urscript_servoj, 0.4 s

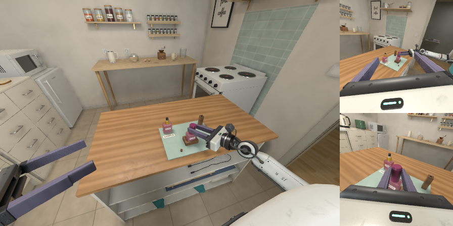R joints -26 40 14 118 -107 22 -32, 498 -333 919, 91 32 -25, 33 -94 0, 35. L joints 3 35 6 130 -78 63 -26, 401 98 1085, 33 -94 -10, -89 -35 29, 128. Torso joints 371. Camera 149 -36 1354, 72 -33 -60, -42 -91 0
servoj([-0.4600, 0.7046, 0.2463, 2.0644, -1.8672, 0.3770, -0.5577]) # right
rq_move(185) # right
servoj([0.0439, 0.6030, 0.1057, 2.2604, -1.3593, 1.0958, -0.4473]) # left
rq_move(0) # left
set_torso([0.371])

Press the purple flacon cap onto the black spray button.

servoj([-0.4602, 0.7042, 0.2454, 2.0636, -1.8675, 0.3771, -0.5585]) # right
rq_move(148) # right
